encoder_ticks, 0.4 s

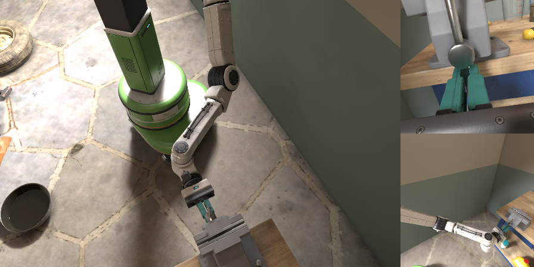R joints 58 44 48 63 56 -55 96, 571 -740 911, 71 -70 0, -70 -71 0, 10. Torso joints 427. Camera 716 -993 1906, -24 46 -85, 94 34 -8
2711,2550,2591,2761,2680,1421,3143,10,427

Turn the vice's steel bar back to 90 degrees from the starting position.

2756,2554,2534,2731,2704,1436,2889,0,427
